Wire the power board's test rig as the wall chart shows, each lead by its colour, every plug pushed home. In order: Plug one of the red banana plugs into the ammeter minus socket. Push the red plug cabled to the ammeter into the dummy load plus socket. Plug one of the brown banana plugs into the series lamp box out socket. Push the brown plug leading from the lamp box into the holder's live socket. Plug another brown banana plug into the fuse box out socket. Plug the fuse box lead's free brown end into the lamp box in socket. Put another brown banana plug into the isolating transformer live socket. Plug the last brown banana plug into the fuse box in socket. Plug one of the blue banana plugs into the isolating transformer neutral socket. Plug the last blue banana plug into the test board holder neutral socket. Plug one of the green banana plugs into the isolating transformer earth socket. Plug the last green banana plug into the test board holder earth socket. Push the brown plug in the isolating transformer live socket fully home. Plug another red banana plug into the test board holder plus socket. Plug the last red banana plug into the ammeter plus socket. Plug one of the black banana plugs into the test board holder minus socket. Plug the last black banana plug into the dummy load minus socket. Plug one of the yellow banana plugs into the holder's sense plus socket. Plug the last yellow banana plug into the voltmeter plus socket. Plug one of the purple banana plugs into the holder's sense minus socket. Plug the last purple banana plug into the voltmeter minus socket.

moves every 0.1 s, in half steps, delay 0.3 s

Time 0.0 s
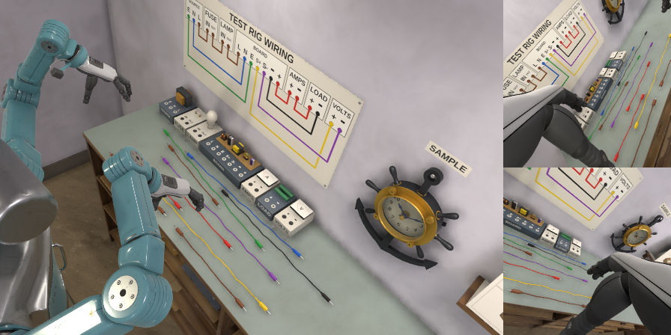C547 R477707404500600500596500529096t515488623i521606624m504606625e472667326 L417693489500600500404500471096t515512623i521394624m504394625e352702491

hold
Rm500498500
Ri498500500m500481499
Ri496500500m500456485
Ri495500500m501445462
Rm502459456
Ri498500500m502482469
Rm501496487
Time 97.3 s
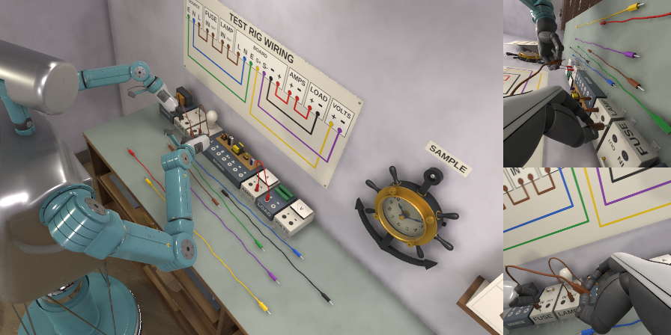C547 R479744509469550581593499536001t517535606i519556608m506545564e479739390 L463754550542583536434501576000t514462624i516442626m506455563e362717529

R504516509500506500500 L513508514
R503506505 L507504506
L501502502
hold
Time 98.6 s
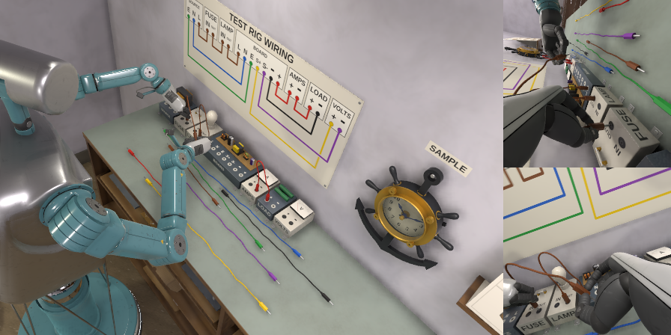C547 R482750514476550583596500528001t517535606i519556608m506545564e472742396 L469759556543583535434502575000t514462624i516442626m506455563e372717527

Rt501503499i500496499
hold
hold
hold
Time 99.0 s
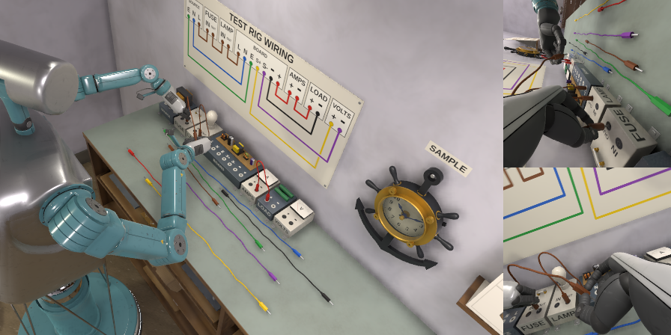C547 R482750514476550583596500528001t517535606i519556608m506545564e472742396 L469761556543583535434502575000t514462624i516442626m506455563e372718526

L500502502498500500500t503482494i503517494
L498504501499500498500t504477491i504523491
Lt504476490i505524490
hold
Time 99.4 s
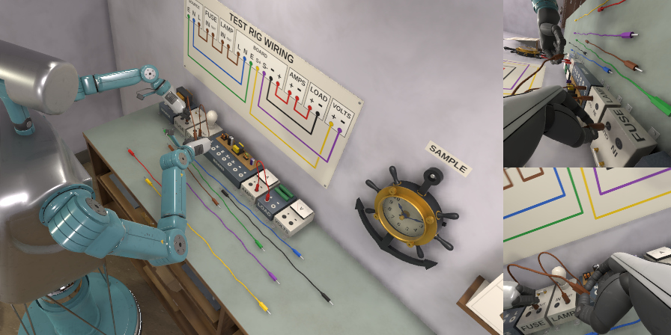C547 R482750514476550583596500528001t518534606i518556609m506545564e472742396 L469761556543583535434502575000t514462624i516442626m506455563e372718526

L500506502
L500510502
L498516501
L496520501
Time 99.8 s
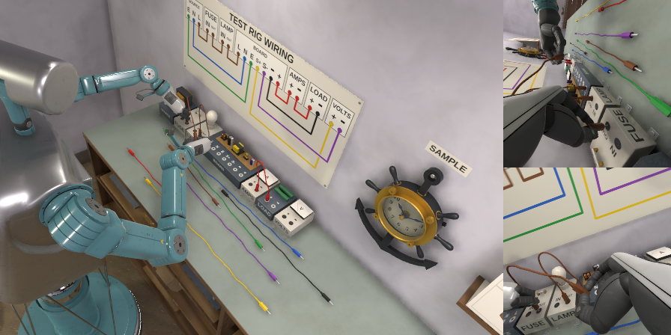C547 R482750514476550583596500528001t518534606i518556609m506545564e472742396 L469761557544583534434504575000t514462624i516442626m506455563e372718526

L493522502
L493524502
L493524502
L493522502
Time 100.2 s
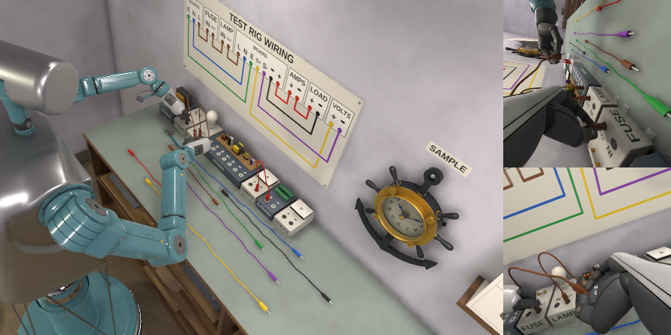C547 R482750514476550583596500528001t518534606i518556609m506545564e472742396 L468763556545583534434504575000t513461624i516442626m506455563e372719526

L496522501
hold
L496522501
hold
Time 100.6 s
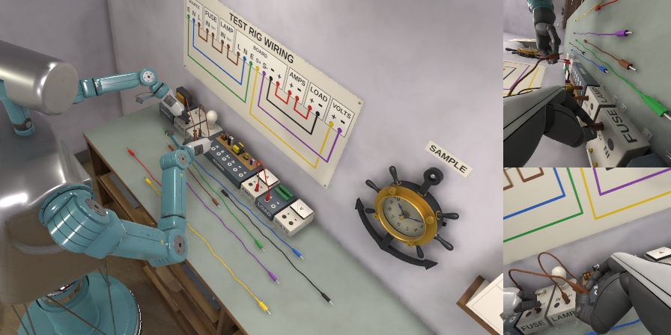C547 R482750514476550583596500528001t518534606i518556609m506545564e472742396 L468764557545582534434505575000t512461624i515441626m506455563e372720525

Lt507478491
L496522501
hold
L496514501
L498508500
L500500500
L502494500
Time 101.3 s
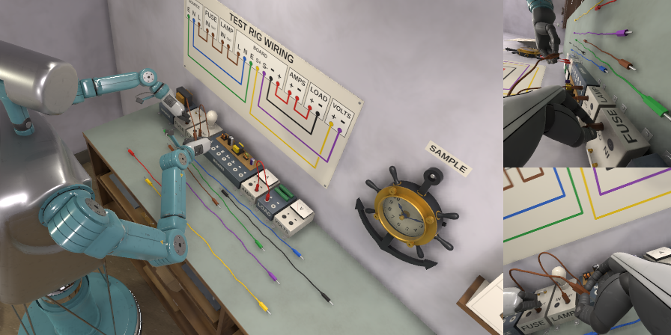C547 R481750514476550583596500528001t518534606i518556609m506545564e472742396 L468764556545582534434505575000t512461624i515441626m506455563e372720525

hold
R500500500 L500496500
hold
hold
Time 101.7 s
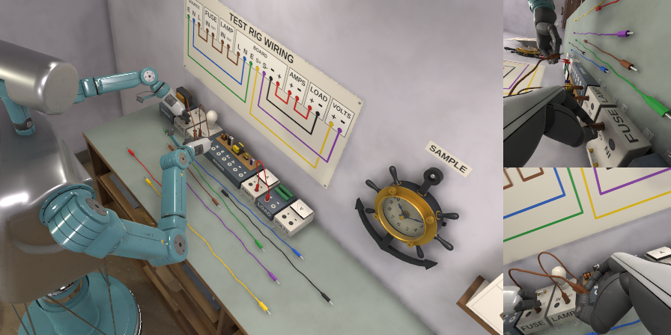C547 R482750514476550583596500528001t518534606i518556609m506545564e472742396 L469764557544583534434504575000t514461624i516441626m506455563e372719526

L500498500t503488496i502513496
Lt499500500i500501500
L500500500t500501500i500499500
R500500502 Lt500501500i500499500
R496492509503496503500 Lt500501499i500498499
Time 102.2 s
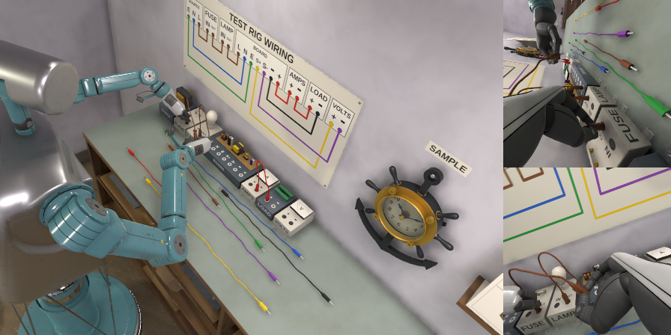C547 R482750514476550583596500528001t518534606i518556609m506545564e472742396 L469764557544583534434504575000t514462624i516441626m506455563e372719526

R490484516509492504500 Lt500502499i499498499
R483472527517484506500 L497494495t500510499i499492499m500501504
R477464536522480510500 L492484492t501509500i500493500
R479466534522482510500 L482470487i500497500m500501508
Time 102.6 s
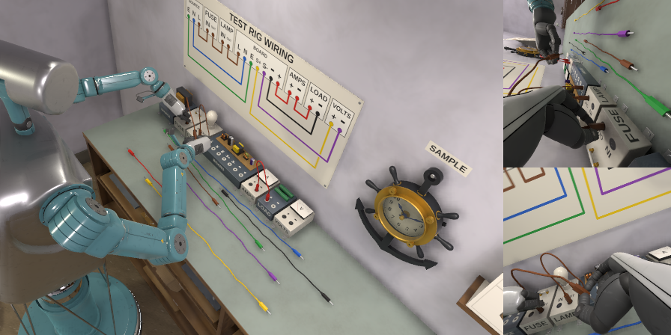C547 R481749515474548584595500530001t518534606i518556609m506545564e472742396 L469763557544583534434504575002t514464624i515439626m506455563e373719526

R483474527517486506500 L478458482498500500500m500500505
R490484514510492502500 L480448472493504496500t501500500m500499504
R497494505 L486444464485508492500m500500502
Ri501496497 L493438455479514487500m500500502
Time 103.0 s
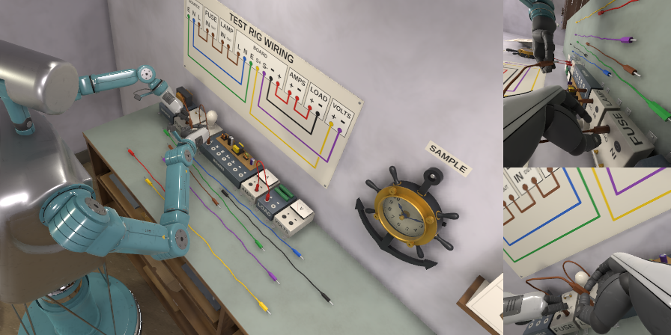C547 R476742522461534586591500542001t518534606i518556609m506545564e473740399 L466759555544583534434504575013t515473624i515432626m506457569e369719527

L498434450473516483500m500500502
L499434446471518483500m500500502
L499434444471518483500
L501436445471518483500m500500502e498502500
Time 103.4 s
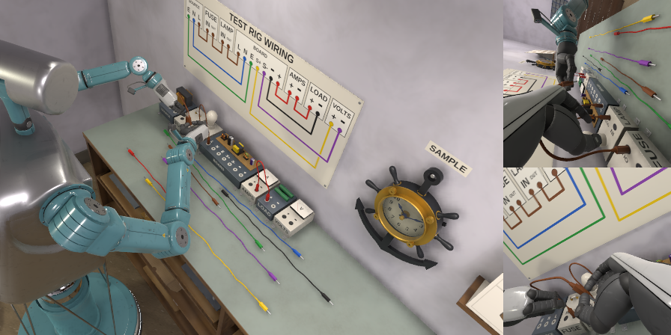C547 R475740523458531585590500544001t518534606i519556608m506545564e473739400 L464746546552583521440517578013t515473624i515433625m507456572e363718528

L503440447473516483500
L511458453479514487500
R500500500 L523482458484510490500
L534508469489506493500
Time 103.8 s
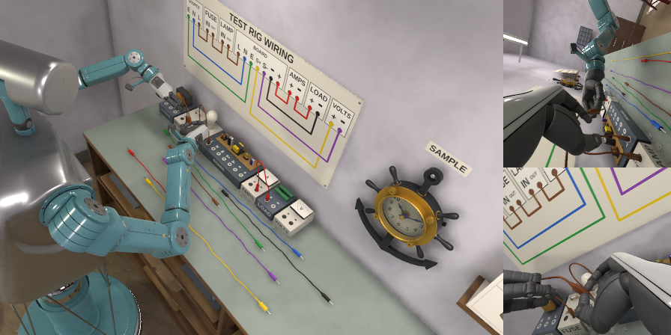C547 R475740523458531585590500544001t518534606i519556608m506545564e473740400 L464732533563578497454540579013t515473624i515433625m507456574e362719528

L536524478
L532528487
L524524494
L515516498
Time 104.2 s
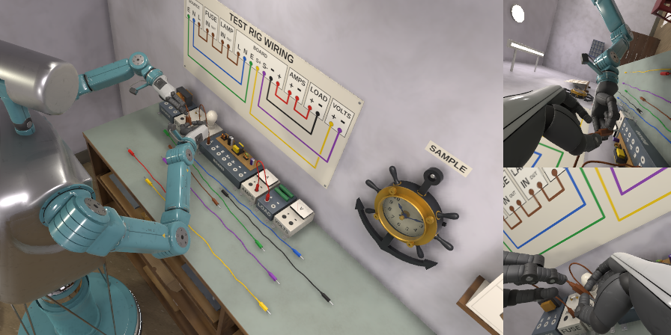C547 R475740523458531585590500544001t518534606i519556608m506545564e473740400 L470729525567572485462551577013t515473624i515433625m507456575e366721526

L509512498
L504506499
hold
hold
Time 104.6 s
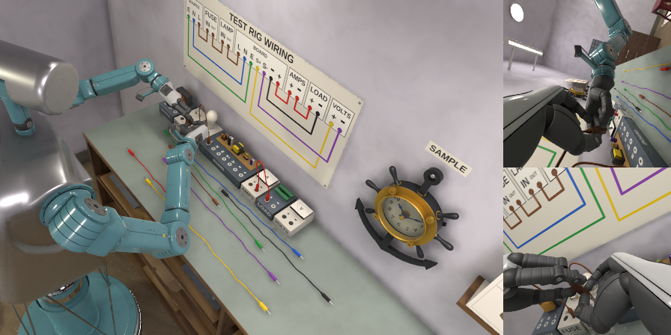C547 R475740523458531585590500544001t518534606i519556608m506545564e473740400 L474734523568572485462551577013t515473624i515433625m507456575e371723524

L500500500
Lt500499500i500503500
L500500500501500502500t500496500i500505500
L500502502503500503500i500505500
L500502502503500503500t500497500i501505500
Lt500497500i501506500
Lt500497500i501505500
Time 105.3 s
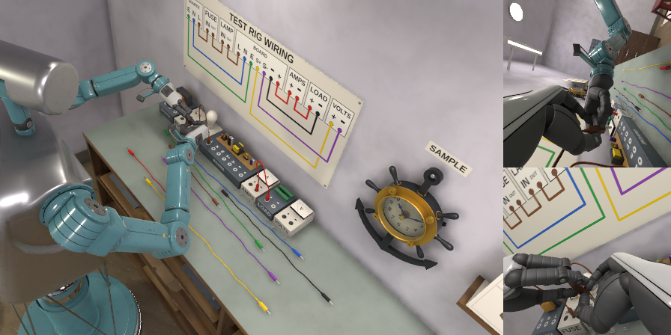C547 R475740523458531585590500544001t518534606i519556608m506545564e473740400 L474734523567573486462551577010t515471624i515436626m507456575e372723524

Li500506500
Li500506500
Li500503499
L500500500t500493498i501507497m500500498
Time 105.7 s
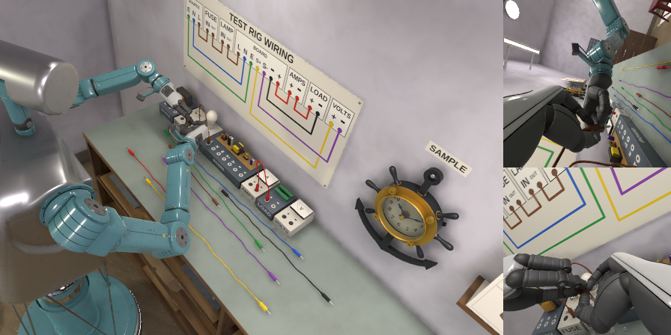C547 R475740523458531585590500544001t518534606i519556608m506545564e473740400 L474735523566574487461549578003t515468624i516442626m507456575e372722524

Lt501488496i502511494m500500497
Lt501487496i502512495m500500497
Lt501487496i502513495m500500497
Rt499503499i500497499 Lm500500497
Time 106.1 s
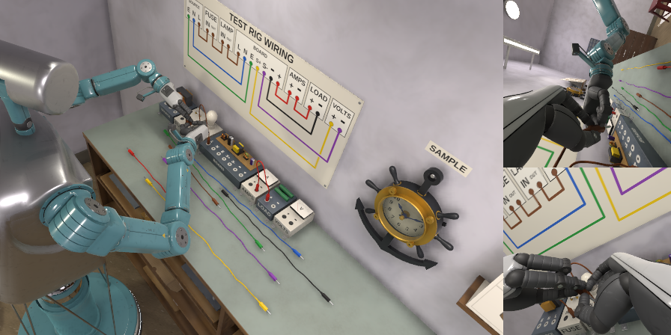C547 R475740523458531585590500544001t518534606i519556608m506545564e473740400 L474735523566574487461549578002t515467624i516445626m507456574e372722524

Rt500501500i500499500 Lm500500497
Rt500499500i500501500 Lm500500497
Rt500498500
Rt500498500i500502500 Lm500500497
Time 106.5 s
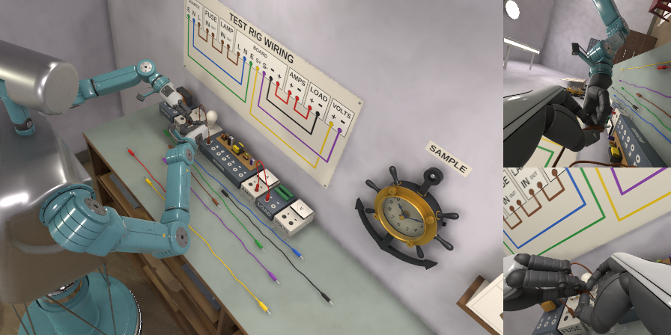C547 R475740523458531585590500544001t518534606i519556608m506545564e473740400 L474735523566574487461549578001t515466624i516445625m507456570e372722524

Rt500497500i500503500
Rt500494501i499508500m500499503 Lm500500497
Rt500495500i499509500m500500506
Rt500497500m500499507 Lm500499497
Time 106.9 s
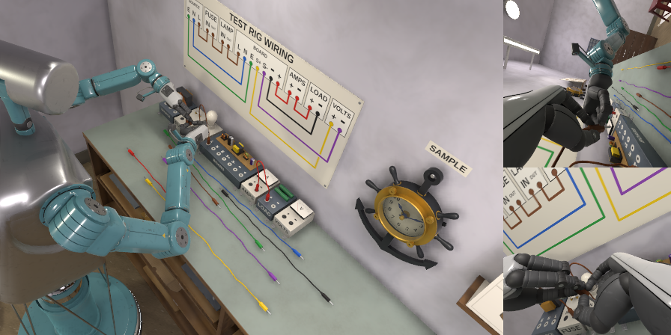C547 R475740523458531585590500544004t518532607i519557608m506545564e473740400 L474735523566574487461549578001t515466624i516445625m507456566e372722524

Rm500500506
Rm500500504
Rm500500503
hold
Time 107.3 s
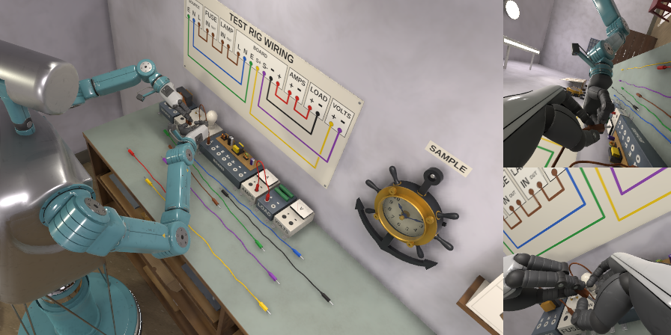C547 R475740523458531585590500544013t518527607i518566608m506544570e473740400 L474735523566574487461549578001t515466624i516445625m507455563e372722524

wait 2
R500500498
R503498495
R508496485e516494485 L500502502502500500500
R514496477498500500500e520494476 L499504504504498501500
R524502463494504499500e519498465 L496510507509494504500
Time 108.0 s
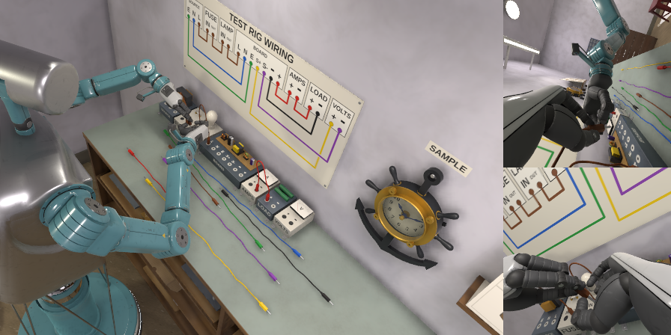C547 R475740523458531585590500544013t518527607i518567608m506543574e474740400 L474735523566574487461549578001t515466624i516445625m507455563e372722524

R535512451490510498500e516504459 L493518513514492510500
R542528445483514494500e515506456 L491526518519488513500
R547540444480518491500e510506459 L492534525525484514500
R541538452482518491500 L491536527529484515500
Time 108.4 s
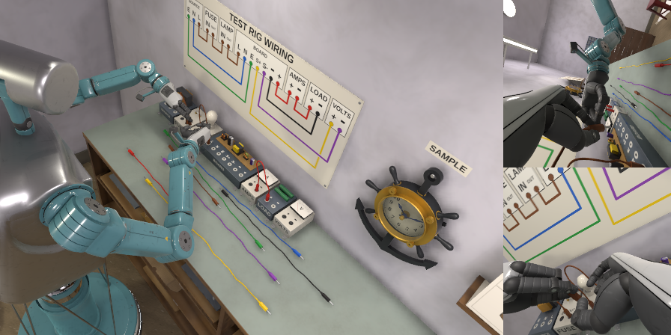C547 R478740518460533585590500543013t518527607i518567608m506543574e477739395 L474736524565575490459546579001t515466624i516445625m507455563e371722524

R532530463485514494500 L489536526529484517500
R520520478488508497500 L489538526527484517500
R510510492494504499500 L493536527527484515500
R502502499 L502532527522486512500
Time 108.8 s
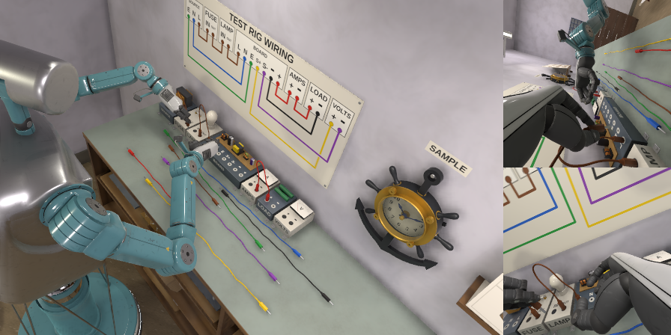C547 R488747507472545585595500532013t518527607i518567608m506543574e479740387 L472743530557581510447527580001t515466624i516445625m507455563e367720527

L510530527516490510500
L518528527509494506500
L526522529503498503500
L528518528502500500500
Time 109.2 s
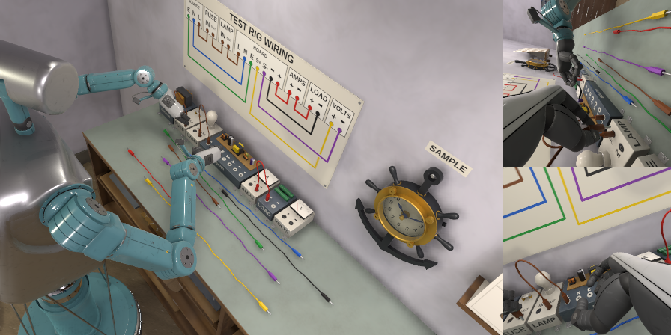C547 R491750504476550583596500528013t518527607i518567608m506543574e479741385 L470750537546583532436506577001t515466624i516445625m507455563e366718528

L527516523
L520512517
L514506512
L507502506
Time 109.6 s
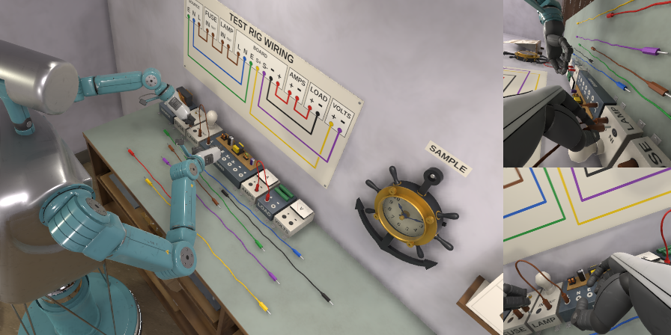C547 R491750504476550583596500528013t518527607i518567608m506543574e479741385 L475755543542583536434501575001t515466624i516445625m507455563e373718526

hold
hold
L500506502497500497500
L499510504495500495500
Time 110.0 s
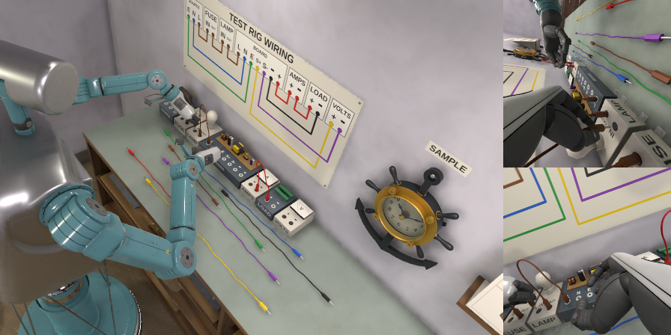C547 R491750504476550583596500528013t518527607i518567608m506543574e479741385 L478757545543583536434501576001t515466624i516445625m507455563e377718525

L499512504495500497500
L498512501497500497500
L500512500
L500510500
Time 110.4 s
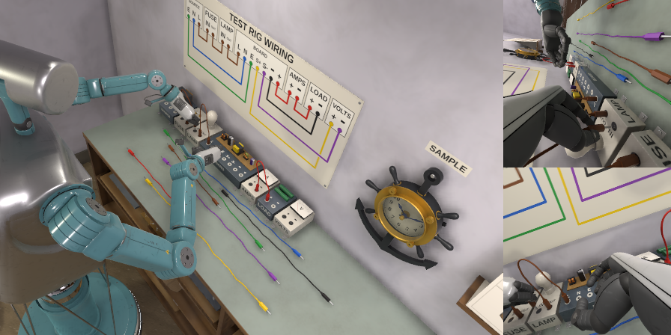C547 R491750504476550583596500528013t518527607i518567608m506543574e479741385 L478758546544583535434503575001t515466624i516445625m507455563e377718524

L500508500
L500508500
hold
hold
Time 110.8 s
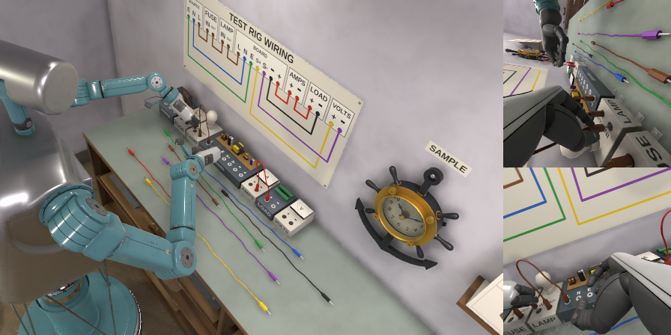C547 R491750504476550583596500528013t518527607i518567608m506543574e479741385 L478760546545583534435505575001t515466624i516445625m507455563e377720524

hold
L498502500500500498500t502482494i503518492
L499502498502500499500t503479492i504521490
hold
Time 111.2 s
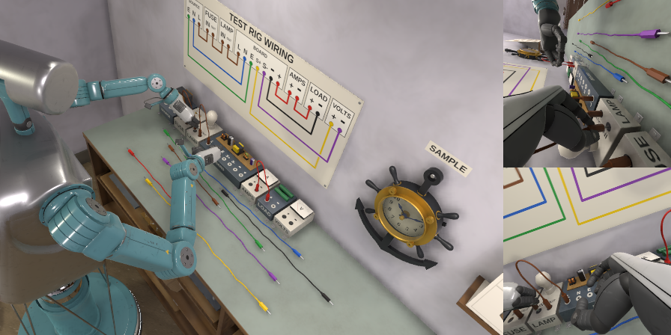C547 R491750504476550583596500528013t518527607i518567608m506543574e479741385 L478761546545582534434505575001t515466624i516445625m507455563e377720523

L500502500t503479492i504521490
L500504502
L500506502
L498510501
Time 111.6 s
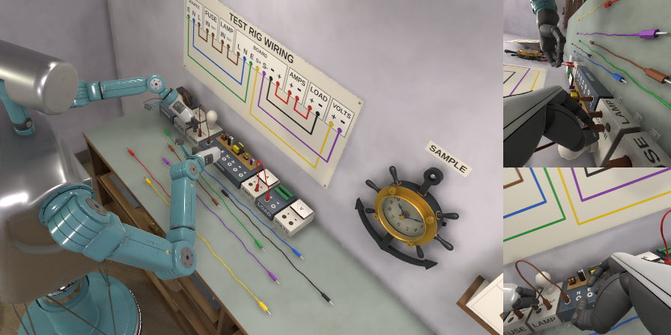C547 R491750504476550583596500528013t518527607i518567608m506543574e479741385 L478761546546582535435505575000t515465624i517445625m507455563e377720523

L498516501
L495518503
L495520503
L493524504
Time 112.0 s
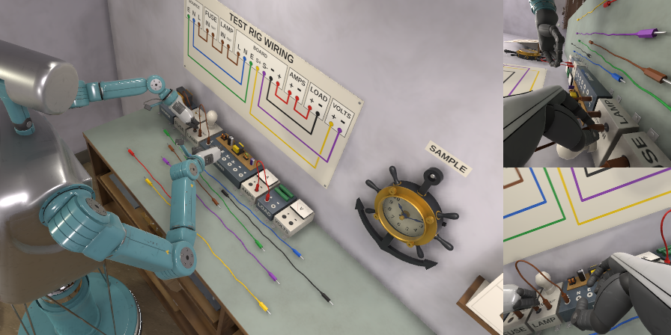C547 R491750504476550583596500528013t518527607i518567608m506543574e479741385 L478762546546582535435505575000t515465624i517445625m507455563e377721523

L493526504
L493524504
L493522502
L494522501
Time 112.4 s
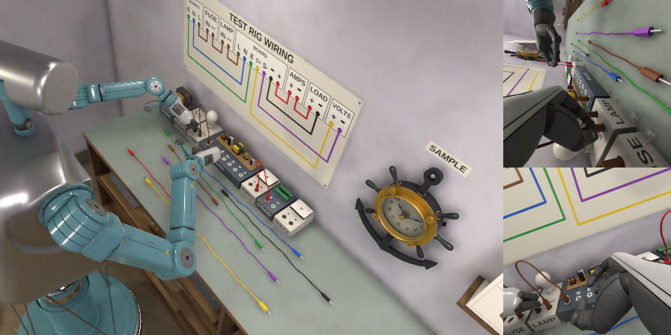C547 R491750503476550583596500528013t518527607i518567608m506543574e479741385 L478764546547581535435506576000t513464623i516444625m507455563e376722523

L496522501
hold
Lt507481493i504523490
hold
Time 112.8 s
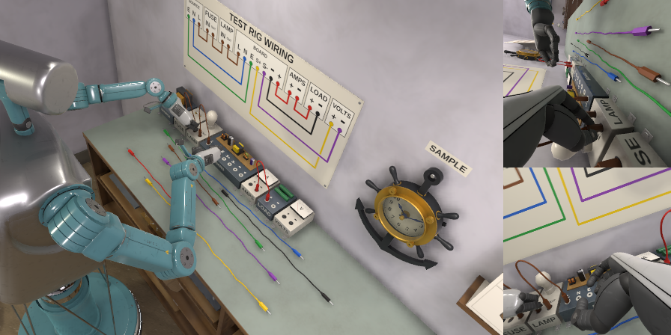C547 R491750503476550583596500528013t518527607i518567608m506543574e479741385 L478765546547581535435506575000t512464623i516444625m507455563e376722522

hold
L496514501
L498506501
L500500500e501492506
L502496500
L502496500
R500500500 L500496500
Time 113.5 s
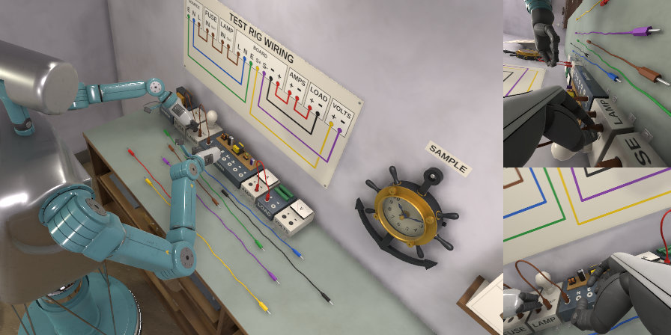C547 R491750504476550583596500528013t518527607i518567608m506543574e479741385 L478765546547581535435505575000t513464623i516444626m507455562e376722522

hold
hold
R500500490495498497500t500502499i500498499 Lt503490497i502512496
R503500478489496493500t500506498i501494497m500500498 L500498500t499500500i500501500
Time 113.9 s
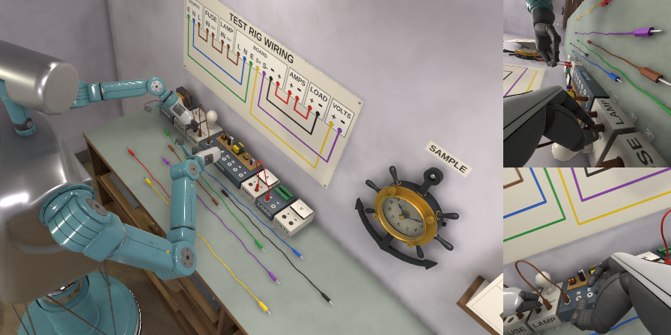C547 R491750504476550583596500528013t518527607i518567608m506543574e479741385 L478764546546582535435505576000t514465623i516445625m507455562e377721523

R507498463482494489500t500502499i500498499m499500500 L500500500t500501500i500499500
R508496450475492486500t500506498i501494498m500500498 Lt500501500i500499500
R508496440471490483500t500499501i500500501m500500501 Lt501502499i500498499
R509496436469488482500i500502501e544456463 Lt500502499i499498499
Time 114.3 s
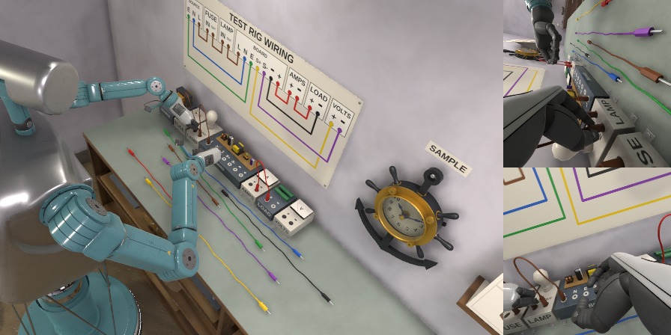C547 R491750500476555580595498530008t518530606i518563606m506543573e481740384 L478764546546582535435505575002t514466624i516443626m507455562e377721523

R509496436467488482500 L497496497t501509500i499489499m500501504
R511496439467488482500i499502501 L493490494
R509498438467488482500 L486478490t501505501m500501508
R508496440467488482500 L480466483i499495501m499500505
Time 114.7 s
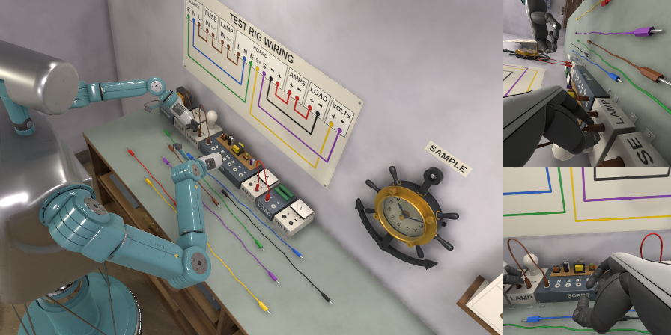C547 R493750487479573565593493537008t518530606i518563607m506543574e489733376 L478764546546582535435505575005t514468623i516441625m507455563e377721523

R508496444467488482500 L469460474i499499501
R507496448467490482500 L460460463m500500502
R507498448467490482500 L446464450500500500500i500502500m500500502
R506500450467488482500 L437468439m500500502
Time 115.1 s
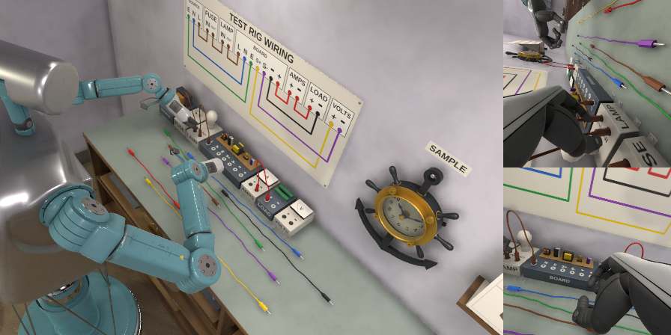C547 R495750473486589544588491547009t518530606i517565608m506543574e495725370 L475758543546582535434505575017t515475624i515430625m506456570e372720525

R508498452467488482500e517470496 L432470434m500500502
R507498454469490482500e515472499 L430470431m500500502
R505500462475492486500e509480498 L427476429501500502500m500500502
R502500474482494489500 L427484427501500504500
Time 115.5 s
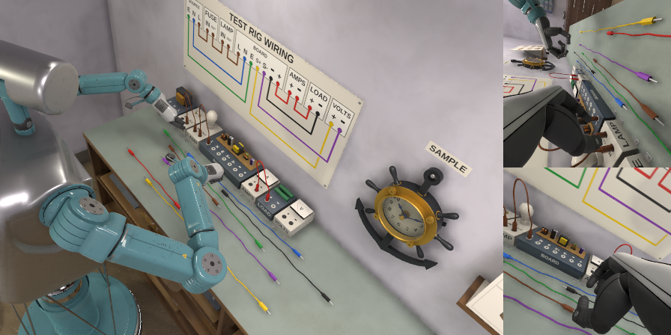C547 R497750461496598521582491556010t518530606i517565608m506543574e498719368 L463751532546582535434504575016t515475624i515431626m506456572e359720528

R501500486 L429492429501502504500
R501500496496500499500 L436496435501502504500
R500500500 L451498449501500504500
L469500468
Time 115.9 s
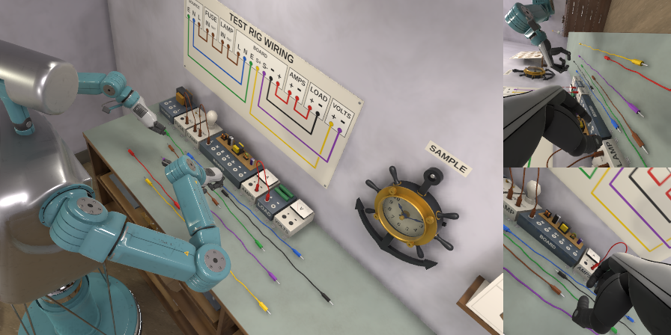C547 R498750454505600505579493562010t518530606i517565608m506543574e501715367 L447746517544582536434502575016t515475624i515431626m506457574e344717529

L485502486
L495500495
hold
hold
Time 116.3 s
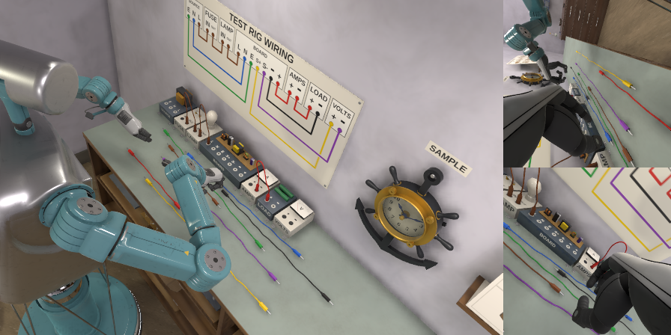C547 R498750453505600504579494561010t518530606i517565608m506543574e501714367 L438746507543582537434500575016t515475624i515432626m506457574e335716528

B501500500
B508503500
B519508500
B526511499
B522510499
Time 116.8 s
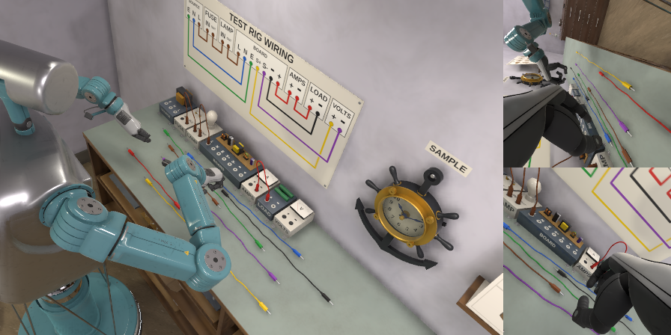C547 R498750453505600504579494561010t518530606i517565608m506543574e501714367 L437746507543583537434500575016t515475624i515432626m506457574e335715528

hold
hold
hold
hold
